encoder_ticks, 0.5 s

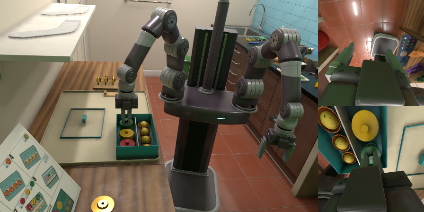R joints 38 1 25 117 0 37 -53, 289 -367 67, 0 0 -100, 27 -96 0, 15. L joints 16 4 32 113 0 31 -16, 349 274 26, 0 0 -100, 0 -100 0, 94. Torso joints 596. Base. Camera 1191 -151 681, -86 -7 -50, -13 99 8
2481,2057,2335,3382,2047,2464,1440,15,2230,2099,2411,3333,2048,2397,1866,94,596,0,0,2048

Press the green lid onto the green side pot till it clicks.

2480,2039,2328,3389,2043,2467,1444,8,2230,2098,2410,3333,2048,2399,1866,94,595,0,0,2048
